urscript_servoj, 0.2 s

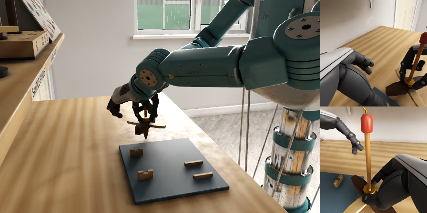R joints 27 38 -56 98 24 -29 78, 470 -88 74, 5 67 -74, 100 -8 -1, 11, tips 15 28 124, 15 64 126, 7 45 63. L joints 56 24 -73 74 80 -37 20, 511 -2 122, -28 -51 -81, -89 46 3, 90, tips 17 8 124, 21 -104 125, 5 -90 126. Torso joints 399. Base. Camera 582 716 388, -18 -93 -33, -98 19 1
servoj([0.4739, 0.6688, -0.9819, 1.7021, 0.4193, -0.5109, 1.3550]) # right
rq_move(226) # right
set_thumb([0.015, 0.028, 0.124]) # right
set_index([0.015, 0.064, 0.126]) # right
set_middle([0.007, 0.045, 0.063]) # right
servoj([0.9820, 0.4221, -1.2664, 1.2956, 1.4015, -0.6420, 0.3479]) # left
rq_move(16) # left
set_thumb([0.017, 0.008, 0.124]) # left
set_index([0.021, -0.104, 0.125]) # left
set_middle([0.005, -0.090, 0.126]) # left
set_torso([0.399])
set_base([0.000, 0.000, 0.0000])

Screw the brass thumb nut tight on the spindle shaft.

servoj([0.4743, 0.6687, -0.9826, 1.7015, 0.4203, -0.5109, 1.3547]) # right
rq_move(255) # right
set_thumb([0.016, 0.038, 0.122]) # right
set_index([0.016, 0.055, 0.124]) # right
rq_move(0) # left
set_thumb([0.015, 0.012, 0.123]) # left
set_index([0.024, -0.106, 0.124]) # left
set_middle([0.007, -0.106, 0.125]) # left
